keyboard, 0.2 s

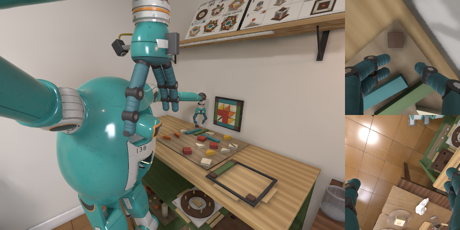R -33 83 293, 0 100 0, 39 0 92, 126, tips 0 -75 146, 12 74 147, -12 74 147. L 234 466 1345, 0 98 19, 100 1 -4, 37, tips 0 28 146, 12 -27 147, -12 -27 147. Base. Camera 534, 0 28 96, 100 0 0

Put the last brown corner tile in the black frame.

L> a5 f2 w19 i1 q2
